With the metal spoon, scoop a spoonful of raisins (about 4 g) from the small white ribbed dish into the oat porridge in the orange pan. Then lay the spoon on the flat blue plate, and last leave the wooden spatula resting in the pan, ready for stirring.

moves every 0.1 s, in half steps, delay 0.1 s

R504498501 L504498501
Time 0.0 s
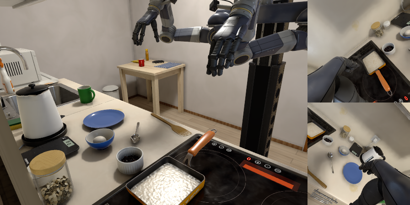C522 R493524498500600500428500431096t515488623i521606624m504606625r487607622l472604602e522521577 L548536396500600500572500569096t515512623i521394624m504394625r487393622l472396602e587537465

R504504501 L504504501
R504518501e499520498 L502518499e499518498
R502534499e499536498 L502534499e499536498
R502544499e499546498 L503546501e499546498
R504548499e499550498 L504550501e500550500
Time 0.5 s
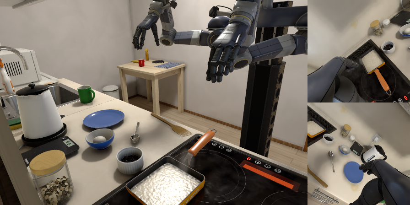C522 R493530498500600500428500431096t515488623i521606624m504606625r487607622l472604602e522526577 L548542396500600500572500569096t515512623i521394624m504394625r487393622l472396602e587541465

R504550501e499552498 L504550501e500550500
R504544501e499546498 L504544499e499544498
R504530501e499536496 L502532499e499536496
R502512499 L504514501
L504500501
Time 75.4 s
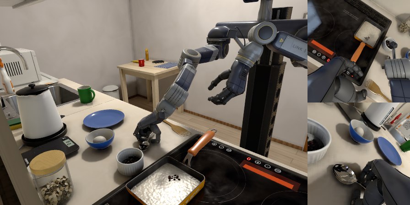C522 R488615422499600500406500533015t517526606i517568607m506544574r490541566l479540559e539548487 L548564417441563550505441581032t515477624i524430626m506430625r490460566l479461559e648548394

R502478506
Ri500499499
hold
L501498502
hold
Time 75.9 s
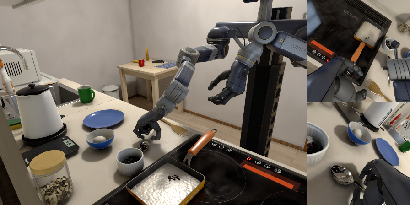C522 R488612423500600500406500533016t517525607i517569608m506544574r490541566l479540559e538545488 L548564417441563550505441581032t515477624i524430626m506430625r490460566l479461559e648548394

hold
R501500504
R500500506
hold
hold
hold
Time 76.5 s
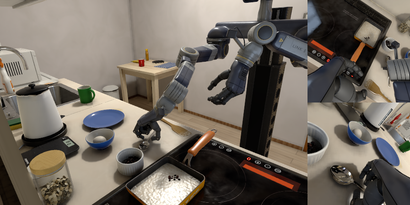C522 R488613423500600500406500533016t517525607i517569608m506544574r490541566l479540559e537545489 L548564416441563550505441581032t515477624i524430626m506430625r490460566l479461559e648548394

Rt501505500i501495500
hold
Ri500495500
Ri501495500
Rt500501500i501495500
Rt500502500i501495500
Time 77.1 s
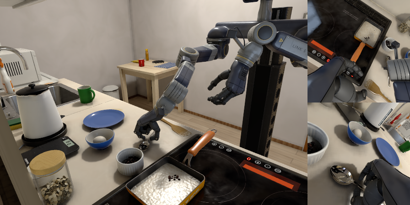C522 R488612423500600500406500533008t518530607i518563608m506544574r490541566l479540559e537545489 L548564416441563550505441581032t515477624i524430626m506430625r490460566l479461559e648548394

Rt499503500i500495500
Rt499504500i500495500
Ri501495500
Rt500503499i500495499
Rt500503499i500496499
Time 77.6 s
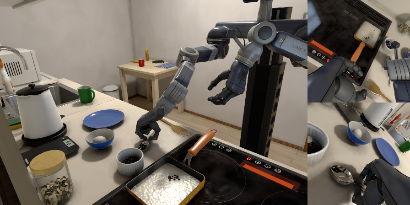C522 R488612423500600500406500533001t517534607i519556608m506544574r490541566l479540559e537545489 L548564416441563550505441580032t515477624i524430626m506430625r490460566l479461559e648548394

Rt501499500i500499500
Rt501503498i501496498m500500499r500500499
Rt501508495i502492494m500500497r500500497l500500498
Rt501512493i502489492
Rt501510495i501491495m500500497r500500497l501500497
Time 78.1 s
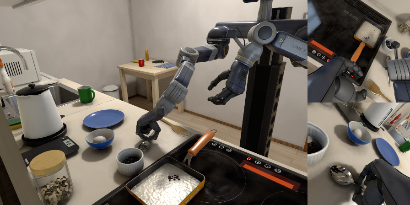C522 R488612423500600500406500533000t518536606i520552607m506544573r490541565l479540558e537545489 L548564416441563550505441581032t515477624i524430626m506430625r490460566l479461559e648548394

Rt501507497i500493497m500500497r500500497
Rt501504499i500496499m500500497l500500498
Rt500502499i499498499m500500497r500501498l500501498
Rm500500499r500501499l500501499
hold
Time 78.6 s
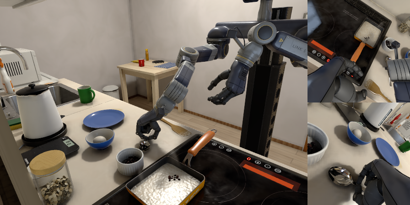C522 R488612423500600500406500533000t517537606i520551607m506544569r490540561l479540555e537545489 L548564417441563550505441581032t515477624i524430626m506430625r490460566l479461559e648548394

R501498504t501503499m500500501r500500501l500499501
R501492504
R501482504
R501474504
R503472503
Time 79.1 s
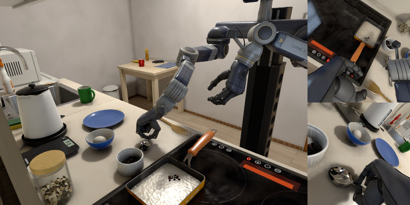C522 R488611423500600500405500533000t517536606i519551607m506544568r490541561l478540555e537544489 L548564416441563550505441580032t515477624i524430626m506430625r490460566l479461559e648548394

R503476503
R501486504
hold
hold
R499494509500498500500
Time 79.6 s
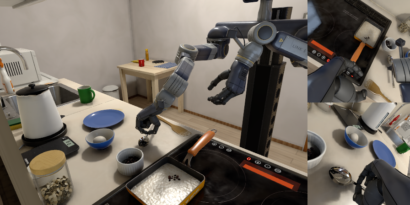C522 R488606423500600500406500533000t517536606i519551607m506544568r490541561l478540555e536542489 L548564416441563550505441581032t515477624i524430626m506430625r490460566l479461559e648548394

R494488514500494500500
R487480525500492500500e477478526
R482476535500488500500e468470538
R475470546502484499500e463466554 L498502507495504497500
R467468553502482499500 L492506513489512497500
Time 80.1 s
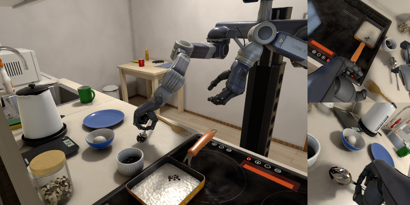C522 R486604426500600500404500528000t517536606i519551607m506544568r490541561l478540555e531537496 L548564416441563550505441580032t515477624i524430626m506430625r490460566l479461559e648548394

R457472556500482500500 L485512524482522495500
R449478558500482500500 L476518531474530492500
R441486559501484497500e475488554 L474522536470534491500e459478509
R434496557501486497500 L472524538470536491500e458480512
R430500556500488500500 L474522536470536491500e457482516
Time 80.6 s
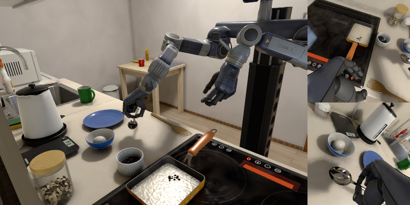C522 R472597443501600502401500510000t517536606i519551607m506544568r490541561l478540555e521530514 L543569423456576548521457588032t515477624i524430626m506430625r490460566l479461559e641545396

R430502556501490502500 L474524538470536491500e455482517
R430502556500488500500 L474522538470536491500
R429500554500488500500 L474522538468536491500
R434510555500490500500 L477526539468536491500
R436508550501490502500 L475524540470536491500
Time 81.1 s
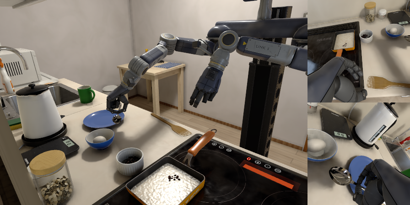C522 R452598458501600503400501499000t517536606i519551607m506544568r490541561l478540555e517532526 L536576432479591534549479585032t515477624i524430626m506430625r490460566l479461559e628540400

R445514545501492502500 L475524540470536491500
R455520538500494500500 L476522537470536491500
R466524530500496500500 L478522536470536491500e460486532
R474524525e503524495 L479522534472532492500
R483516518 L485516526482524495500
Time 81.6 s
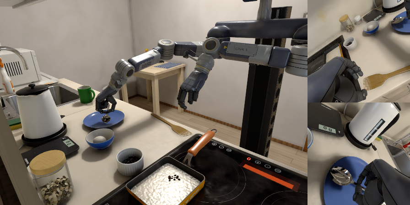C522 R438602469501600503400501492000t517536606i519551607m506544568r490541561l478540555e515540530 L530583441495599513573495569032t515477624i524430626m506430625r490460566l479461559e616537409

R490506509501498502500 L493508517489514497500
R501502502 L500504506493506498500
L503500501498502501500
hold
hold
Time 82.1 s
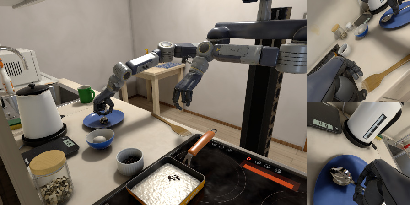C522 R434606472500600503400501491000t517536606i519551607m506544568r490541561l478540555e515542529 L527586445500600499583500556032t515477624i524430626m506430625r490460566l479461559e612536412

R503498501
hold
L504498501
L506498500
R504496501
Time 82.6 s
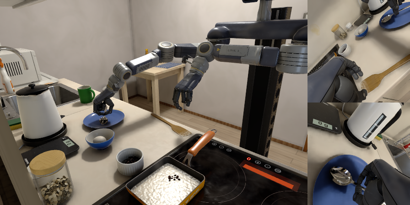C522 R434606472500600503400501491000t517536606i519551607m506544568r490541561l478540555e515542529 L527586446500600500583500556032t515477624i524430626m506430625r490460566l479461559e612536412

hold
hold
hold
R504502499
R504508499
R506512498
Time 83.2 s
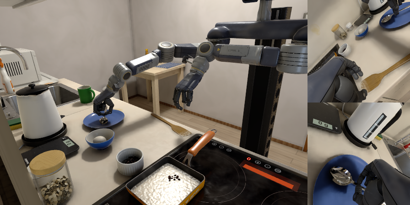C522 R434607472500600503400501491000t517536606i519551607m506544568r490541561l478540555e515542529 L527586446500600500583500556032t515477624i524430626m506430625r490460566l479461559e612536412

R505512496
R505510496
R504506499
hold
hold
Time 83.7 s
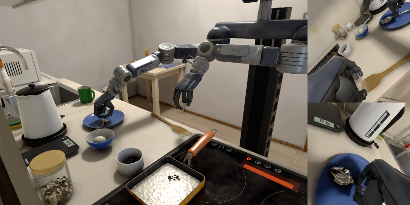C522 R434609471500600503400500491000t517536606i519551607m506544568r490541561l478540555e515544528 L527586446500600500583500556032t515477624i524430626m506430625r490460566l479461559e612536412

hold
Rt500502500i500498500
Rt500500501i500500501
Rt500498500i500502500
Rt500497500i499503500
Rt500495501i499504499
Rt500492501i498511500m500500501r500500501l500500501
Rt500489500i498514500m500500502r500500502l500500502
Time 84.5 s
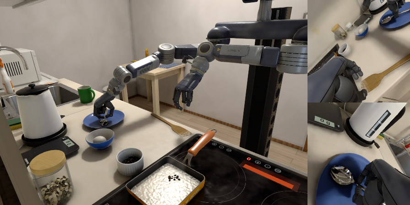C522 R434610471500600503400501491001t517533606i519554607m506544569r490541561l478540555e515544528 L527586445500600500583500556032t515477624i524430626m506430625r490460566l479461559e612536412

Rt500494500m500500502l501499502
Rt500498500i499506501m500500502r500500502l501499502
Rm500500504r500500502l500500502
Rr500500502
Rl500500501
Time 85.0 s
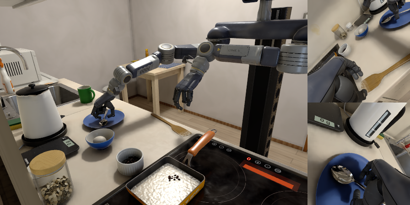C522 R434610471500600503400501491016t517525606i517568608m506544571r490541564l479539558e515544528 L527586446500600500583500556032t515477624i524430626m506430625r490460566l479461559e612536412

Rr500499501
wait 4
R506496498
R508496498
hold
hold
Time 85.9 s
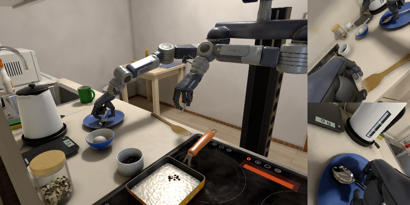C522 R434610471500600503400501491016t517525606i517569608m506544574r490540566l479539559e515544528 L527586446500600500583500556032t515477624i524430626m506430625r490460566l479461559e612536412

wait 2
Re501512497 Le500500500
Re500524500 Le498500501
Re503532501
Re504532499
Re505534496
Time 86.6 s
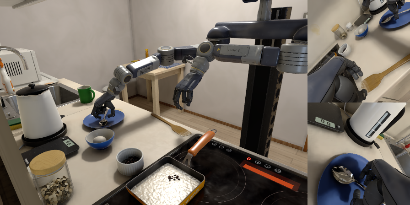C522 R434609471500600503400501491016t517525606i517569608m506544574r490540566l479539559e515548529 L527586446500600500583500556032t515477624i524430626m506430625r490460566l479461559e612536412

Re504530492
Re506530492
Re508530491
Re509530489
Re508526487
